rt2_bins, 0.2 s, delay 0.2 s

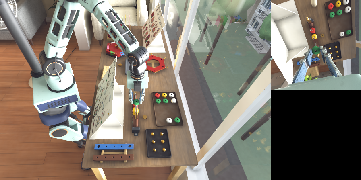R 369 -271 222, 0 0 -100, 93 -37 0, 33. Base. Camera 140 -758 921, 27 60 -75, 92 -39 2

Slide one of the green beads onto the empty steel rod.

0 129 128 118 128 128 128 219 128 128 128
